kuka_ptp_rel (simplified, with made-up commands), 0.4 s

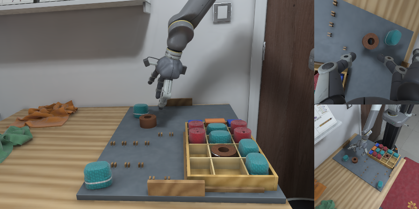R joints -3 41 5 99 -32 26 90, 714 42 144, 34 -8 -94, 33 -92 20, 61, tips 0 -43 175, 30 124 157, 0 41 178, -30 125 157. Torso joints 810. Camera 504 932 423, 23 -92 -31, -97 -22 -6

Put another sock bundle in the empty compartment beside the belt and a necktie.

PTP_REL {A1 15.37, A2 8.94, A3 8.69, A4 -14.83, A5 9.08, A6 2.79, A7 -5.53}
GRIP(61.0)
